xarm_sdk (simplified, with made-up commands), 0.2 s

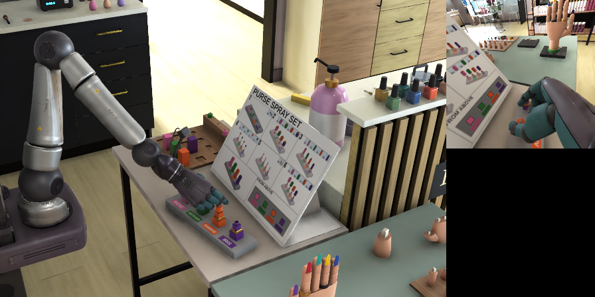R 487 -213 123, 69 12 -71, 14 -99 -3, 19, tips 16 23 125, 15 70 126, 6 44 74, -10 40 66, -21 39 60. Base. Camera -84 -1344 1033, 39 76 -51, 89 -45 1
arm.set_servo_cartesian([486.8, -213.2, 122.6, -177.9, -44.4, 6.7])
arm.set_gripper_position(164)
arm.move_thumb(15.5, 23.5, 124.5)
arm.move_index(15.2, 70.4, 125.8)
arm.move_middle(5.8, 43.6, 74.2)
arm.move_ring(-9.9, 40.2, 65.9)
arm.move_little(-20.9, 38.7, 59.6)
base.move(0.0, 0.0, 0.0)

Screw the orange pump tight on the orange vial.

arm.set_servo_cartesian([488.2, -206.3, 124.2, -187.6, -24.9, 8.2])
arm.set_gripper_position(160)
arm.move_thumb(15.7, 23.8, 124.4)
arm.move_index(15.7, 69.8, 125.8)
arm.move_middle(5.7, 43.7, 74.4)
arm.move_ring(-9.9, 40.2, 66.1)
arm.move_little(-20.6, 38.8, 59.6)
base.move(-0.1, 0.0, 0.0)
